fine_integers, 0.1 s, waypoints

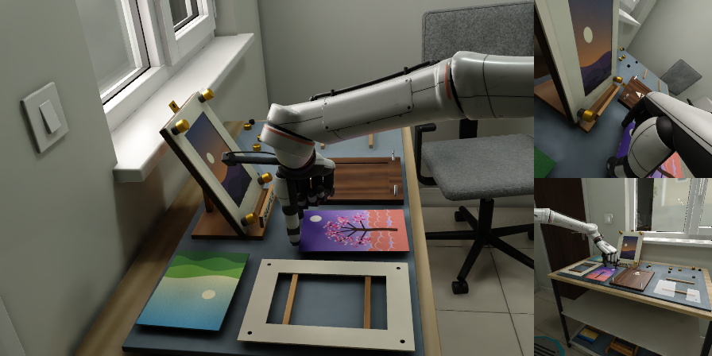R 627 -423 43, 1 2 -100, -6 -100 -2, 47, tips 21 20 177, 21 113 178, 9 62 105, -14 57 94, -30 56 85. Base. Camera 552 486 632, 12 -88 -47, -99 -8 -10
62748,-42273,4307,-31212,973,-84,4656,2134,1974,17673,2145,11317,17793,855,6205,10548,-1393,5717,9391,-3006,5553,8498,0,0,0

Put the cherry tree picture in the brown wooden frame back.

59828,-41954,4388,-31206,855,-41,4708,2141,1901,17674,2145,11315,17795,854,6206,10490,-1400,5720,9209,-3042,5553,8518,-12,-2,6
